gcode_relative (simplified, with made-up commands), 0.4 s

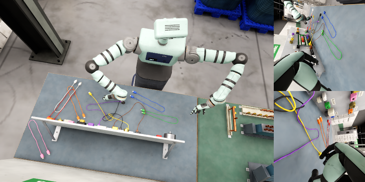R 382 -350 72, -44 -25 -86, 47 -88 1, 19, tips 14 17 91, 14 61 91, 6 37 62. L 437 368 173, 50 9 -86, -17 99 0, 61, tips 13 11 103, 13 -89 104, 6 -36 62. Base. Camera 761 -122 1290, -36 0 -93, -15 99 6

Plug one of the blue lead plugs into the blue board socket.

T1 G91 G1 X-34.0 Y21.2 Z-0.4 A0.2 B-0.5 C-23.4 S19.3
T2 G91 G1 X0.4 Y0.6 Z-0.4 A0.0 B0.0 C0.0 S60.4
